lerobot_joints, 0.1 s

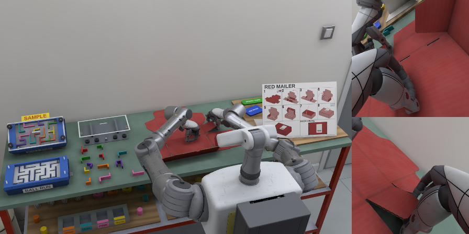R joints 53 34 -41 74 45 -47 16, 853 -184 12, 24 11 -97, 88 40 26, 16, tips 16 28 122, 17 74 124, 7 47 79, -11 44 71. L joints 72 21 -57 61 89 -63 -34, 754 -33 2, 0 0 -100, -19 98 0, 0, tips 19 -43 119, 21 -52 119, 7 -48 68, -11 -47 60. Torso joints 659. Base. Camera -761 494 1274, 79 -23 -57, -27 -96 1
{"right_j1.pos": 52.7, "right_j2.pos": 34.2, "right_j3.pos": -40.5, "right_j4.pos": 74.1, "right_j5.pos": 45.2, "right_j6.pos": -47.4, "right_j7.pos": 16.0, "right_grip.pos": 16, "right_thumb_x.pos": 15.9, "right_thumb_y.pos": 27.7, "right_thumb_z.pos": 122.0, "right_index_x.pos": 17.3, "right_index_y.pos": 73.9, "right_index_z.pos": 123.9, "right_middle_x.pos": 6.7, "right_middle_y.pos": 46.6, "right_middle_z.pos": 79.0, "right_ring_x.pos": -11.3, "right_ring_y.pos": 43.7, "right_ring_z.pos": 71.3, "left_j1.pos": 72.1, "left_j2.pos": 21.2, "left_j3.pos": -56.6, "left_j4.pos": 61.0, "left_j5.pos": 88.9, "left_j6.pos": -62.7, "left_j7.pos": -34.3, "left_grip.pos": 0, "left_thumb_x.pos": 18.7, "left_thumb_y.pos": -42.6, "left_thumb_z.pos": 118.5, "left_index_x.pos": 20.8, "left_index_y.pos": -52.4, "left_index_z.pos": 119.1, "left_middle_x.pos": 7.3, "left_middle_y.pos": -48.2, "left_middle_z.pos": 67.6, "left_ring_x.pos": -11.2, "left_ring_y.pos": -47.0, "left_ring_z.pos": 60.2, "t1.pos": 659.1, "forward.pos": 0.0, "left.pos": 0.0, "turn_left.pos": 0.0}

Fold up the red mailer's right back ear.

{"right_j1.pos": 53.3, "right_j2.pos": 35.1, "right_j3.pos": -40.2, "right_j4.pos": 75.2, "right_j5.pos": 48.5, "right_j6.pos": -46.4, "right_j7.pos": 12.8, "right_grip.pos": 16, "right_thumb_x.pos": 15.8, "right_thumb_y.pos": 28.2, "right_thumb_z.pos": 122.2, "right_index_x.pos": 17.2, "right_index_y.pos": 73.7, "right_index_z.pos": 123.8, "right_middle_x.pos": 6.6, "right_middle_y.pos": 47.0, "right_middle_z.pos": 79.5, "right_ring_x.pos": -11.3, "right_ring_y.pos": 43.7, "right_ring_z.pos": 71.4, "left_j1.pos": 71.2, "left_j2.pos": 20.4, "left_j3.pos": -56.8, "left_j4.pos": 59.7, "left_j5.pos": 89.0, "left_j6.pos": -61.9, "left_j7.pos": -35.7, "left_grip.pos": 0, "left_thumb_x.pos": 20.7, "left_thumb_y.pos": -60.7, "left_thumb_z.pos": 112.5, "left_index_x.pos": 23.5, "left_index_y.pos": -38.3, "left_index_z.pos": 110.9, "left_middle_x.pos": 7.2, "left_middle_y.pos": -47.8, "left_middle_z.pos": 68.1, "left_ring_x.pos": -11.2, "left_ring_y.pos": -46.4, "left_ring_z.pos": 60.1, "t1.pos": 658.1, "forward.pos": 0.0, "left.pos": 0.1, "turn_left.pos": 0.0}
